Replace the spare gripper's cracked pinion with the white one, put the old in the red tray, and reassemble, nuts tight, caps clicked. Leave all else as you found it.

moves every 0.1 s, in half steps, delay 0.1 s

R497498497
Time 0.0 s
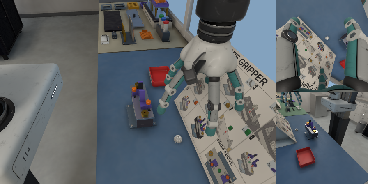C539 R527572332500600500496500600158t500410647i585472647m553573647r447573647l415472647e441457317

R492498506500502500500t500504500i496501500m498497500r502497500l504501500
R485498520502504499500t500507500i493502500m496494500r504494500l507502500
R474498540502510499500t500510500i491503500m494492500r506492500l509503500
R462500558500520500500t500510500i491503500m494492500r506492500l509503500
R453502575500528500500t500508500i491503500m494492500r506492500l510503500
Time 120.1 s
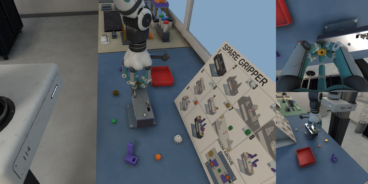C539 R494611399500600500419500441018t500483646i516495646m510513646r490513646l483494646e450470351

Rm488486490
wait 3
R497494497
hold
hold
R499492498500502500500t500509496i486501493m491490494r508491494l513503494
R499492498500504500500t500503499i496500498m497497498r503497498l504501498
R499492498500508500500t500499500i501500500m500500499r500501500l500500499
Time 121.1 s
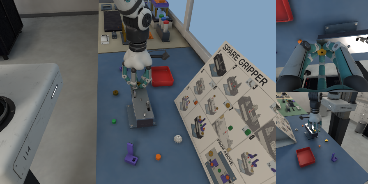C539 R494611399500600500419500441019t500482646i516495647m510514647r490514646l483494647e450470351

R499490498500518500500m500500499l500500499
R499486498500552500500i500500499m500500499r500500499l500500499
R497484497500588500500t500499499i500500499m500500499r499500499l499500499
R497488497502604499500t500497499i503499499m501502499r498502499l497499500
R497494497500606500500i504498500m502504500
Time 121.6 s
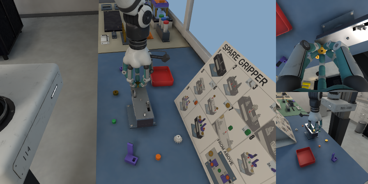C539 R494609399500600500401500484022t500481646i518495646m512515646r489515646l481494645e448469349

R499498498500606500500t500497501r498503501
R499500498500608500500
R497500497500608500500r499502501
R497498497500608500500i501500500l499500500
R499498498500606500500
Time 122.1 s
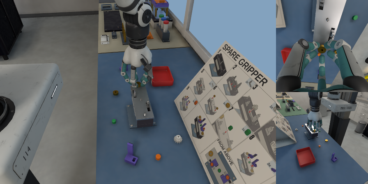C539 R494609398500600500432500574030t500477647i522493646m514519647r487518646l479493646e448469349

R499498498500606500500
R499498498500608500500
R499498498500608500500
R497498497500606500500
R497498497502606499500
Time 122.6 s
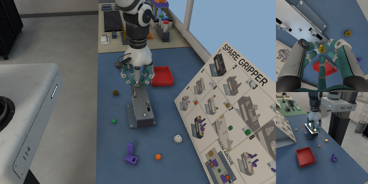C539 R494609399500600500525500597030t500477647i522493646m514519647r486519646l478493646e449469349

R499498498502608499500
R499498498500608500500
R499498498500606500500
R497498497500606500500
R497498497502608499500
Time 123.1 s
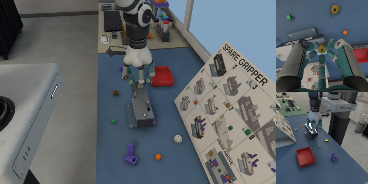C539 R494609399500600500594500533031t500477647i522493646m514519647r486519646l478493646e448469350

R499498498502608499500
R499496498501606502500
R499498498501606502500
R497498497500608500500
R497498497500608500500
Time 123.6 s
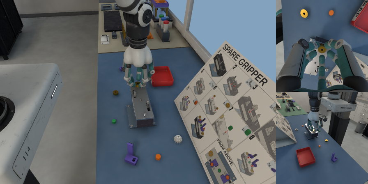C539 R494609399500600500579500439031t500477647i522493646m514519647r486519646l478493646e449469349

R499498498500606500500
R499498498500606500500
R499498498500608500500
R497498497500606500500
R497506497499598498500
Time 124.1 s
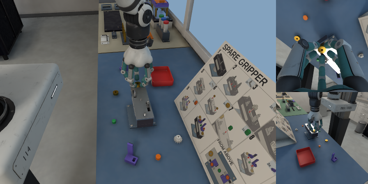C539 R494609399499600500492500400031t500477647i522493646m514519647r486519646l478493646e449469349

R499514498499584498500
R497510500502550499500
R499502498502518499500
hold
hold
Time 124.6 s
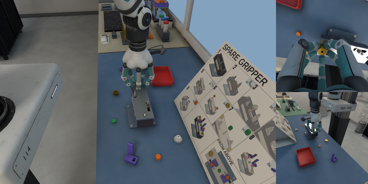C539 R494611399500600500445500416031t500477647i522493646m514519647r486519646l478493646e449470350

hold
hold
hold
R497500497
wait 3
R499498498500498500500t500504500i497501500m498497500r502497500l502501500
R499498498500496500500t500506500i496501500m497496500r503496500l504501500
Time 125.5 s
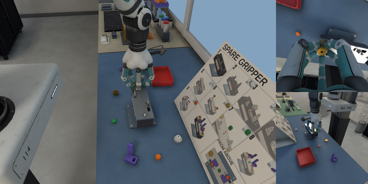C539 R494611398500600500446500416029t500478647i522493646m513518647r487518647l478493646e449470350

R499498498500490500500t500506500m497496500r503496500
R499498498500478500500t500502499i496501500m497496500r503496500l504501500
R497498497500446500500t500500499i496501500m497496500r500499500l504501500
R497498497500412500500i496502500m500499499l504501500
R499498498500396500500t500504499i498501499m498496498r503497498l502501499
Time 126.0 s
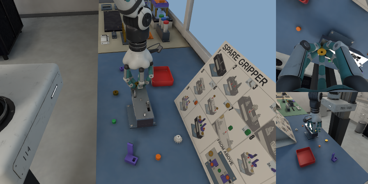C539 R494611398500600500482500402022t500480647i517494647m510515648r489515647l482493647e449470350

R497498500500392500500t500509496i491503495m494490494r507491495l508504495
R496498498500392500500t500513494i485504491m490484490r511486491l514507491
R497498497500392500500t500514493i482504489m489482488r511484489l516507490
R499498498500392500500t500513493
R499498498500392500500
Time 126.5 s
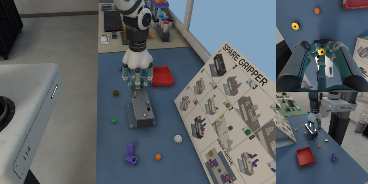C539 R494611399500600500573500432018t500482647i516495646m509515647r490513646l484494646e449470351

R499496498500392500500m491482489
R497496497500392500500l515508491
R497498497500394500500
R497498497500394500500
R497496497500392500500
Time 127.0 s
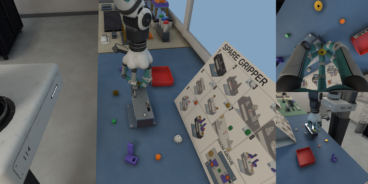C539 R494611399500600500597500524018t500482647i516495646m509515647r490513646l484494646e449470350

R496496498500392500500
R496498498500392500500
R497496497500392500500
R497496497500392500500i483503490m492481489r510485490l514509491
R497498497500392500500
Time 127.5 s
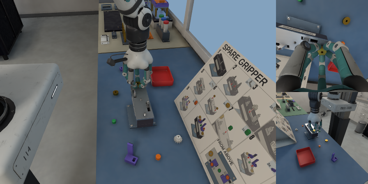C539 R494611399500600501533499594018t500482647i516495646m509515647r490514646l484494646e449470350

R497496497499392498500
R497496497499392498500
R497498497500392500500
R497496497500392500500
R497496497500392500500
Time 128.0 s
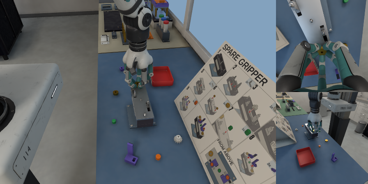C539 R494611399500600500439500579018t500482647i516495646m509514647r491514646l484495646e449470350

R497498497499392498500
R497496497499394498500
R497496497500392500500
R497496497500392500500i483505490r509484490
R497496497500392500500
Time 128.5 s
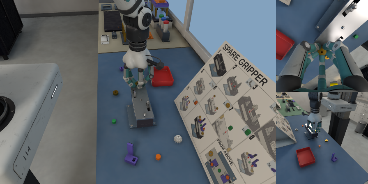C539 R494611399500600500400500492018t500482647i516495646m509514647r491514646l484495646e449470350

R497496497500392500500
R499496498500420500500
R499496498500464500500
hold
R499498498502500499500
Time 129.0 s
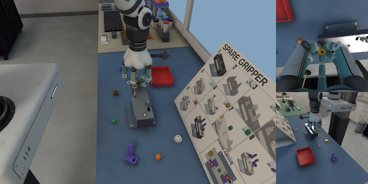C539 R494611399500600500420499440018t500482647i516495646m509514647r490513646l484494646e450470351

hold
hold
R499496498500500500500i483504490m491483489r508485491l514508491
R499496498500502500500t500506497i492502496m496491495r504493496l507504496
R499496498500504500500t500499500i500501500m500499500r501500500l500500501
R497494497500508500500i501500500m501500500r500501500l499500500
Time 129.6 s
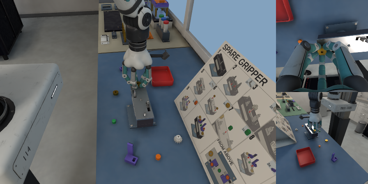C539 R494611399500600500419500441020t500481647i517495647m510515647r490514647l483494646e449470350

R497494497500518500500m500501500r499500500
R499488498500552500500t500500499i500500499m500500499r499500499l499500499
R499484498500586500500t500499499i501500499m501501499r499501499l499500499
R497488497502604499500t500496499i504499499m502503499r497503499l496499499
R497494497500608500500m502503500l497499500
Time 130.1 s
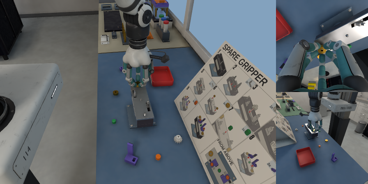C539 R494608399500600500400500494025t500479646i519494646m511516647r489516646l481494646e448469349

R499498498500606500500t500498500m503503500
R499500498500606500500i501499501l498500501
R497500497500608500500
R497498497500608500500
R499498498500606500500
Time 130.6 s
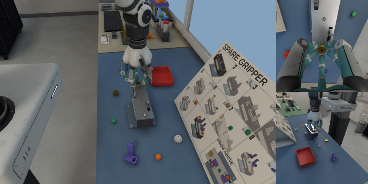C539 R494609399500600500440500580031t500477646i522493647m514519647r487519646l478493646e448469349

R499498498500606500500
R499498498500608500500
R499498498500608500500
R499498498500606500500
R497498497500606500500
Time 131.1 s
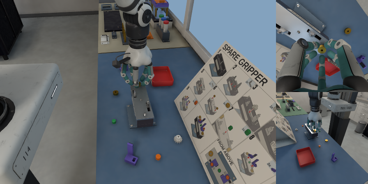C539 R494609399500600500534500594031t500477646i522493647m514519647r487519646l478493646e449469350

R497496497500608500500
R499496498502608499500
R499498498502606499500
R497498497500606500500
R497498497500608500500
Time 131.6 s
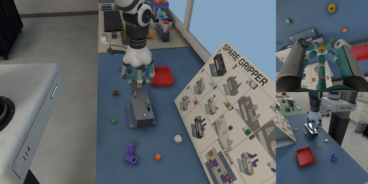C539 R494608399500600500597500523031t500477646i522493647m514519647r487519646l478493646e448469349

R499498498500608500500
R499498498500606500500
R499498498500606500500
R499498498502608499500
R497498497502608499500
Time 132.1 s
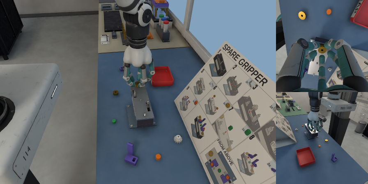C539 R494608399500600500573500431031t500477646i522493647m514519647r487519646l478493646e448469349

R497498497500608500500
R499498498500606500500
R499498498500606500500
R499500498500606500500
R497506497502598499500
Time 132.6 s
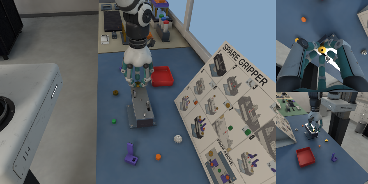C539 R494609399500600500483500402031t500477646i522493647m514519647r487519646l478493646e449469350

R497514497502584499500
R499510498500550500500
R499502498500518500500
hold
hold
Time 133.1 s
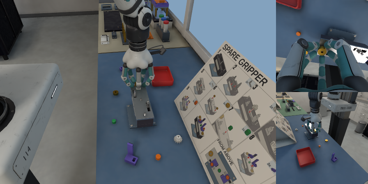C539 R494611399500600500445500416031t500477646i522493647m514519647r487519646l478493646e449470350

R499498498500498500500t500501500i498501500m499499500l501500500
R499498498500496500500t500504500i495502500m497496500r502497500l504501500
R499498498500490500500
R499498498500478500500t500504500i495502500m497496500r502497500l505501500
R499498498500444500500t500504501i499500500m497496500r502497501l505501500
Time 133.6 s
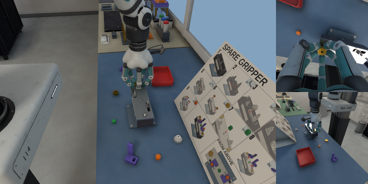C539 R494611399500600500453500412023t500481646i519494647m511516647r488516646l482494647e449470350

R497498497500410500500t500504500m497496500r502497500l505501500
R497498497500394500500t500502499i495501498m498497498r502498498l503502498
R497500497500392500500t500506496i488504494m494491494r506492494l509504494
R499500498500392500500t500511493i482506490m491485490r510487491l515506490
R497498497500392500500t500512493i482506489m490484489r511486490l517507490
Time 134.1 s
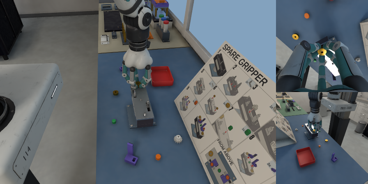C539 R494611399500600500542500409020t500482646i516495646m510514647r489515646l484494646e449470351

R497498497500390500500
R497498497500390500500i483507490l516506490
R497496497500392500500r510486490
R497496497500392500500
R499498498500392500500
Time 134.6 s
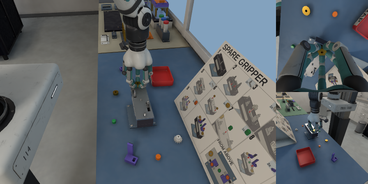C539 R494611399500600500599500486019t500483646i516495646m509514646r490515646l484495646e449470350

R499498498500390500500
R497498497500390500500
R497498497500392500500
R499498498500392500500
R499498498500392500500i484508490r509486490
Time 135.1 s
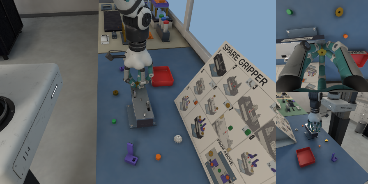C539 R494611399500600500564500576019t500483646i516494646m510514646r490515646l484495646e449470350

R499498498500392500500
R499498498500392500500
R499498498500390500500
R497498497500390500500
R497498497500392500500
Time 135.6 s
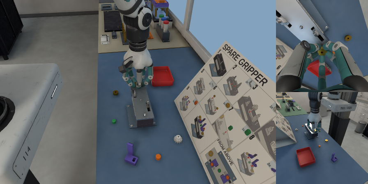C539 R494611399500600500470500595019t500483646i516495646m509514646r489514646l484495646e450470350

R499498498499392498500
R499498498499392498500
R499496498500392500500
R497498497500390500500i485509490m491484489l517505490
R499498498500398500500
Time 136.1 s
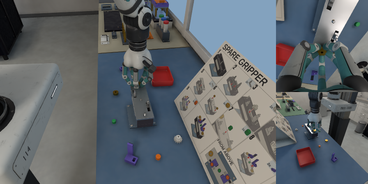C539 R494611399500600500403500526019t500483646i516495646m509514646r489514646l484495646e449470351

R499498498500436500500
hold
R497498497502496499500
hold
hold
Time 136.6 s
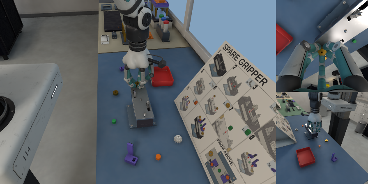C539 R494611399501600500400501497019t500483646i516495646m509514646r489514645l484495646e449470350

R499490498
R499484498
R499480498
R497478500500502500500
R495474504500510500500
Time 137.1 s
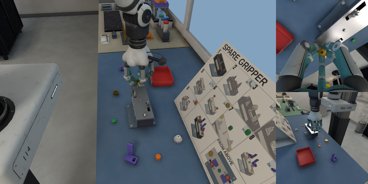C539 R494607399501600500400501498019t500483646i516495646m509514646r489514645l484495646e448468349

R491472511500520500500
R482480528500536500500
R473494546501552502500
R467512557501570502500
R466524559500584500500
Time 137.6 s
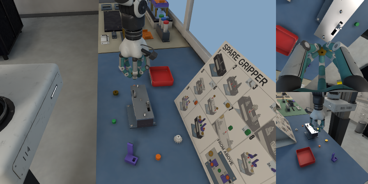C539 R489605408500600500407500537019t500483646i516495646m509514646r489514645l484495646e445469352

R467530557500590500500
R470530554500592500500
R470532551502594499500t500512493i486509491m492484489r509486491
R471536550502594499500
R471538550503594500500
